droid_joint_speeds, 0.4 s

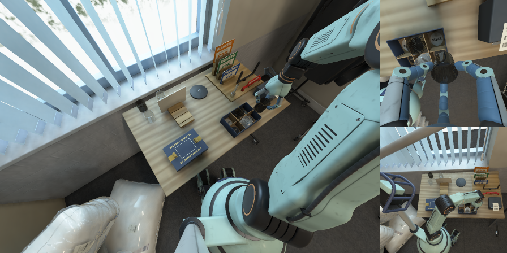R joints 26 15 110 6 46 72, 383 -193 170, 0 0 -100, -21 -98 0, 48, tips 0 -30 146, 28 17 146, -28 17 146. Torso joints 226. Base. Camera 35 206 690, 42 -3 -91, -7 -100 0

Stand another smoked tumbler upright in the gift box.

[-0.01, -0.04, 0.17, -0.01, -0.11, 0.22, 0.77, 0.000, 0.000, 0.000, 0.000, 0.000, 0.000, 0.000, 0.000, 0.000, 0.000, 0.000, 0.000, 0.000]
